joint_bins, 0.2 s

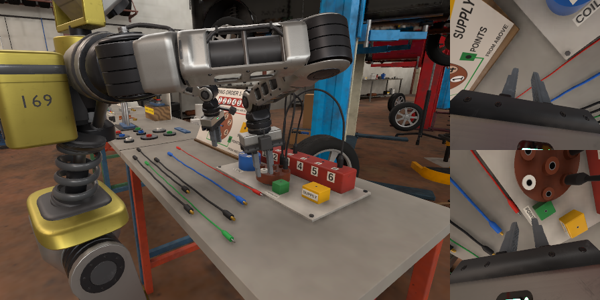R joints 98 43 -116 112 80 -70 9, 425 -188 82, 12 -7 -99, 87 -48 14, 27. L joints 92 31 -107 89 77 -71 -6, 528 151 89, 23 8 -97, -90 -35 -25, 27. Torso joints 474. Base. Camera -126 -638 355, 64 72 -28, 75 -67 -1

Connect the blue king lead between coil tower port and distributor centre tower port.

130 103 125 123 141 99 128 62 141 139 108 144 128 109 109 62 122 128 128 128
